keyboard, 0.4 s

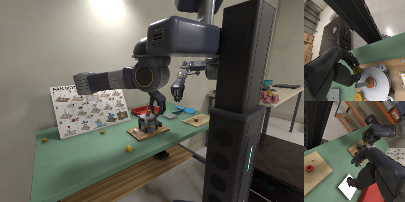R 178 236 923, 0 100 0, -55 0 -84, 40, tips 15 19 124, 24 74 125, 6 74 125, -10 41 66, -21 39 59. L 22 272 758, -6 99 11, -85 -11 52, 16, tips 16 -29 124, 24 -60 125, 6 -59 125, -10 -41 58, -21 -40 53. Base. Camera 388, 0 26 97, 100 2 0

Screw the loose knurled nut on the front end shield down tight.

R> x1 L> e22 x15 little 0 -1 -2
